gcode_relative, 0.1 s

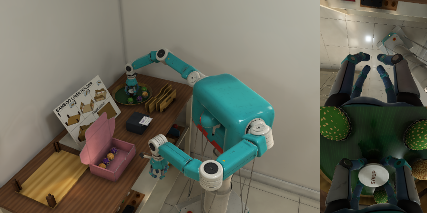R 280 -771 25, 3 4 -100, -5 100 4, 42, tips 0 -27 123, 28 0 123, 0 28 123, -28 0 123. L 458 74 98, 0 0 -100, 0 -100 0, 26, tips 0 20 123, 19 0 123, 0 -19 123, -19 0 123. Base. Camera 861 974 1261, -34 -73 -60, -90 43 -2

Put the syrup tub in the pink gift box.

T1 G91 G1 X2.1 Y6.7 Z12.3 A0.0 B0.0 C0.0 S26.6
T2 G91 G1 X0.0 Y0.0 Z0.0 A0.0 B0.0 C0.0 S26.1
